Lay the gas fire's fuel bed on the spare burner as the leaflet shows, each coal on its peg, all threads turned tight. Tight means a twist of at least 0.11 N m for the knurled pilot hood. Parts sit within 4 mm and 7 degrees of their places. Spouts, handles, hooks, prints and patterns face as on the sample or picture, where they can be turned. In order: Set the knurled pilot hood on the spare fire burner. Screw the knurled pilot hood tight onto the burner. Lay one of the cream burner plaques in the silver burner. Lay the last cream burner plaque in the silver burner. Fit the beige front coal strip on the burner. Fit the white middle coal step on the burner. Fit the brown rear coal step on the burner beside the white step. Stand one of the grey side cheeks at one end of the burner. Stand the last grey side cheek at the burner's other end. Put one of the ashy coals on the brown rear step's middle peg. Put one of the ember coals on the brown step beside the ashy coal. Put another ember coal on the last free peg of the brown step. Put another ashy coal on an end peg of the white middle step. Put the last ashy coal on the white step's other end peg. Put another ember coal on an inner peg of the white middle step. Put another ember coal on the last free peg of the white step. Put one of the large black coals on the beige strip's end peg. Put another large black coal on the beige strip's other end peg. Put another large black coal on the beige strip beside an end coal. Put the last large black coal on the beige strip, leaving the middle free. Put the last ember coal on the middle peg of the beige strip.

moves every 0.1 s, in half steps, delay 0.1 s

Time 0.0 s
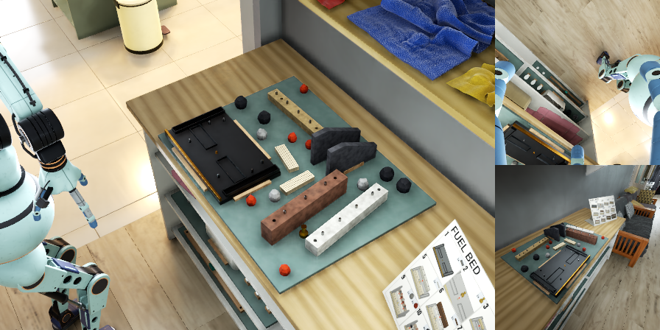C546 R381784491500600501424500565142t500418647i571541647m429541647e327700555

hold
R500502500
Re502488496
Re504476493
Re505468491
Re505468491
R500500500e504472493
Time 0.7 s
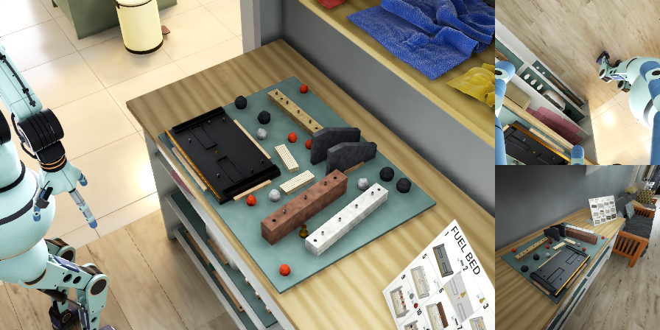C546 R381784491500600501424499565142t500418647i571541647m429541647e327696554

Re503484495
hold
hold
hold
hold
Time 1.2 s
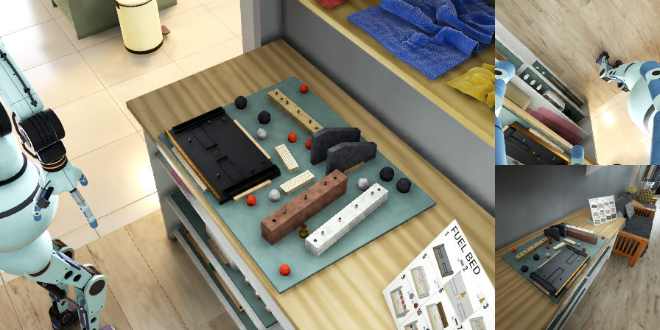C546 R381784491500600501424499565142t500418647i571541647m429541647e328692553

hold
hold
B501498499
B503495498
B505491496
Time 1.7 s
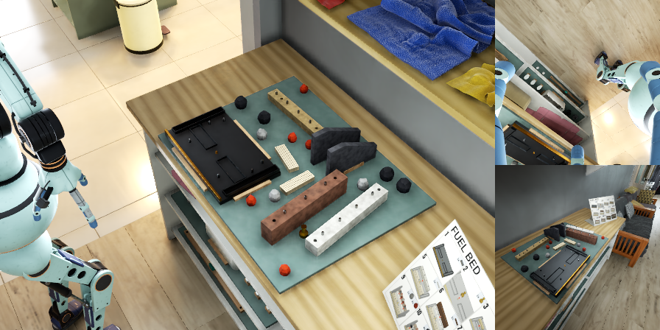C546 R381784491500600501424500565142t500418647i571541647m429541647e328692553

B506487494
B507484493
B509482492
B511479491
B512476490
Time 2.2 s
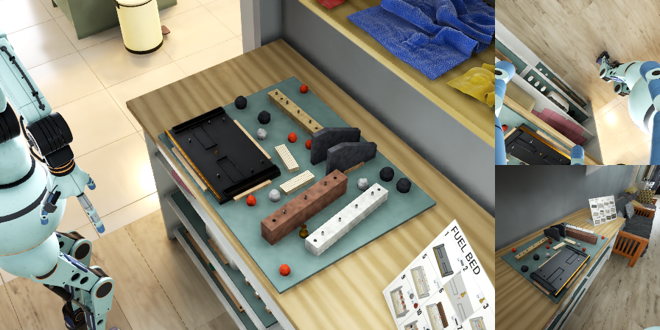C546 R387784487500600501426499567142t500418647i571541647m429541647e336692551

B513473488
B514471487
B515469486
B516467486
B516465485
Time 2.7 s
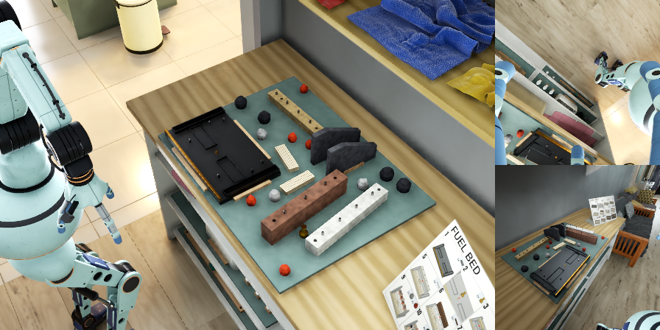C546 R399784479500600501429499570142t500418647i571541647m429541647e351692545

B517463484
B518463483
B519462483
B519462483
B519460483
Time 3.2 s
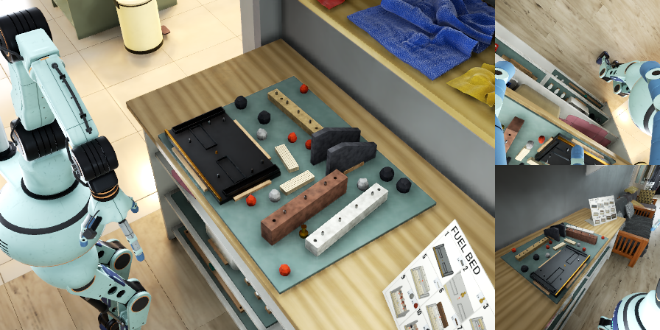C546 R415784467500600501433499574142t500418647i571541647m429541647e371692536

B518461483
B518461483
B518462483
B518464484
B517465485
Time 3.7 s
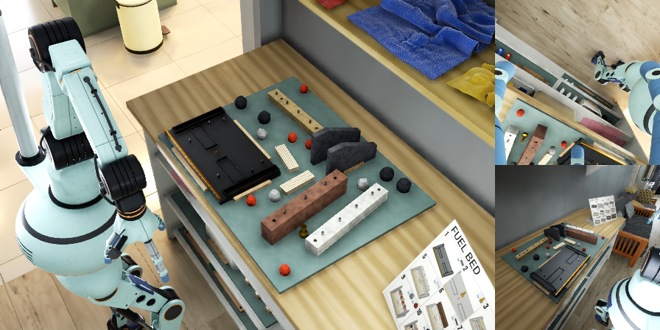C546 R431784453500600501438499579142t500418647i571541647m429541647e391692525

B516466485
B516467486
B515470487
B514472487
B512475489
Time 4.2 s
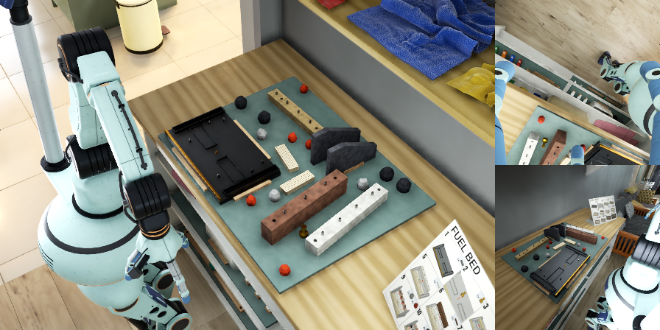C546 R444784441500600501443499582142t500418647i571541647m429541647e408692515

B511477490
B510480491
B508483492
B506486494
B505489496
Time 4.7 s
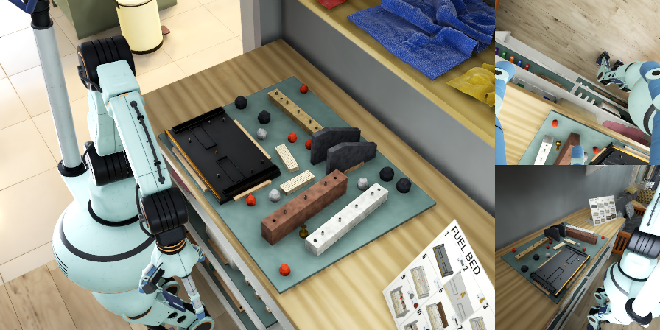C546 R452784432500600501446499584142t500418647i571541647m429541647e419692507

B504493497
B502497498
hold
hold
hold
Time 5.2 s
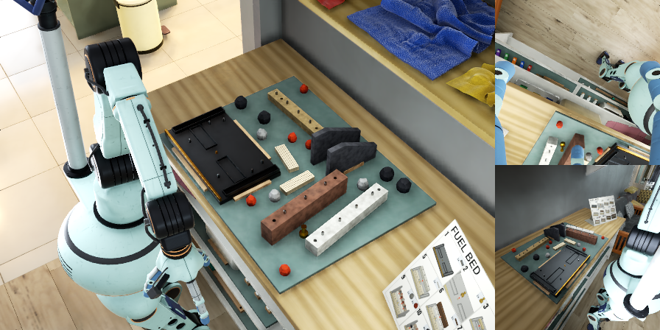C546 R454784430500600501447499585142t500418647i571541647m429541647e422692505

hold
hold
hold
hold
R518510518500488500500t500511500i491495500m509495500
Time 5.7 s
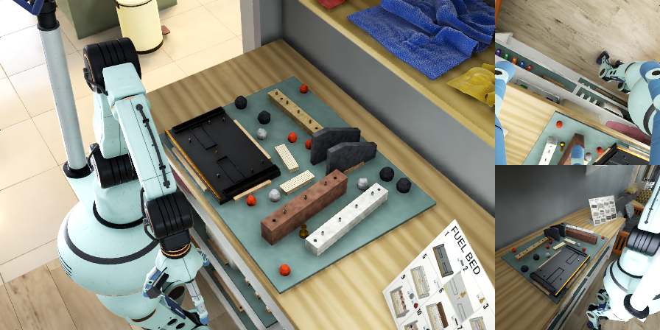C546 R454784430500600501447499585142t500418647i571541647m429541647e422692505

R540520536500476500500t500512500i490494500m510494500
R558526554500464500500t500511500i490495500m510495500
R567530563500454500500t500507499i491495499m509495499
R573534569500446500500t500506500i491495500m509495500
R573534569501444498500t500505500i491494500m509494500
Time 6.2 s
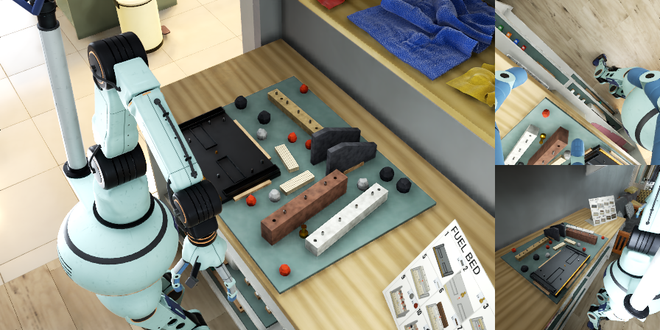C546 R468790443499600500423499564117t500432647i557533647m443533647e425692509

R573532569501440498500t500506500i490494500m510494500
R571530568501438498500t500507500i490494500m510494500
R567530566501440498500t500508500i490494500m510495500
R567530563501438498500t500508500i496498500m504498500
R566528560501438498500t500508500i496498500m504498500
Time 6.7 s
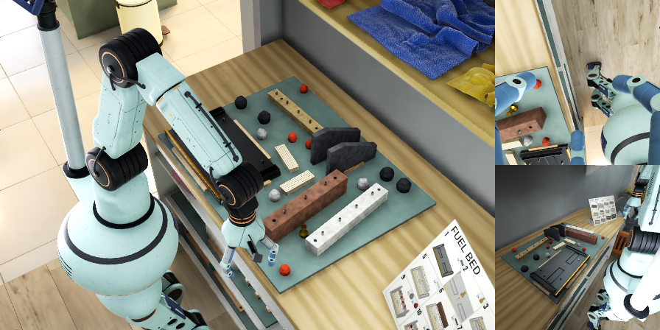C546 R487799461499600500401499512089t500442647i543525647m457525647e431693512

R564528560501440498500t500508500
R564528560501440498500t500499500i496498500m504498500
R562526559501438498500t500508499i485491497m515491497
R562526559502438501500t500503499i496498499m504497499
R560526558500440500500t500513499i489493498m511493498
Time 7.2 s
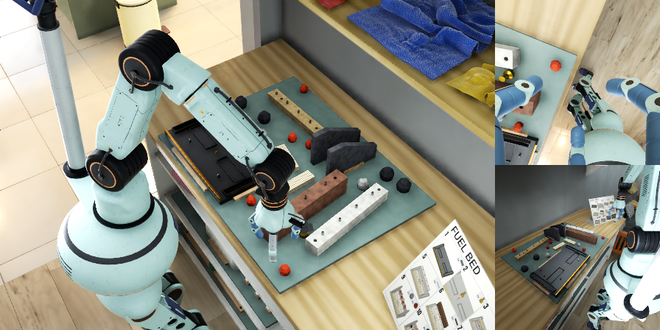C546 R504807478499600500411499454070t500451646i535520646m465520646e440696514

R560526558501440498500t500500501i508505501m492504501
R560526558501438498500t500499501i507504501
R560528558503438499500
R562528559503438499500
R564526560501440498500
